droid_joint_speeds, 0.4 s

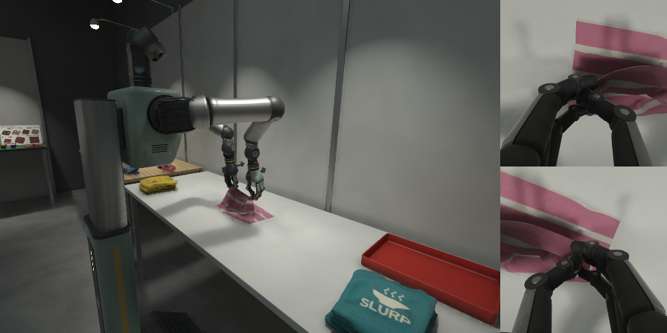R joints 97 20 -120 95 -61 -3 -120, 552 -104 110, 13 -1 -99, 25 -97 4, 1, tips 0 -12 144, 23 -7 141, 0 7 147, -23 -3 144. L joints 96 20 -118 95 -61 -4 -111, 553 91 112, 13 -2 -99, -10 -100 0, 0, tips 0 3 142, 23 7 141, 0 -13 149, -23 8 141. Torso joints 808. Base. Camera -274 -970 533, 65 72 -22, 74 -67 1

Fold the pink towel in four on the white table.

[0.11, 0.12, 0.03, 0.49, -0.09, -0.27, 0.29, 1.00, 0.000, 0.000, 0.000, 0.000, 0.000, 0.000, 0.000, 0.000, 0.000, 0.000, 0.000, 0.000, 0.11, 0.14, 0.03, 0.44, -0.04, -0.23, 0.17, 1.00, 0.000, 0.000, 0.000, 0.000, 0.000, 0.000, 0.000, 0.000, 0.000, 0.000, 0.000, 0.000, 0.000, 0.000, 0.000, 0.000]
